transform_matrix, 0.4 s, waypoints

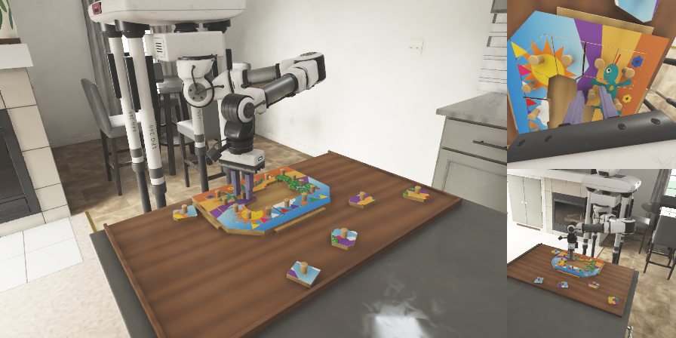R 601 -76 956, 0 0 -100, -92 -40 0, 28. Base. Camera 1248 -471 1358, -76 51 -40, 57 82 -4
matrix: 0.399 -0.917 0.004 0.601 -0.917 -0.399 0.001 -0.076 0.000 -0.004 -1.000 0.956; gripper: 0.028
base: 0.000 0.000 0.000

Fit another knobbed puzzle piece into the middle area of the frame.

matrix: 0.396 -0.918 0.000 0.601 -0.918 -0.396 0.003 -0.076 -0.002 -0.001 -1.000 0.966; gripper: 0.029
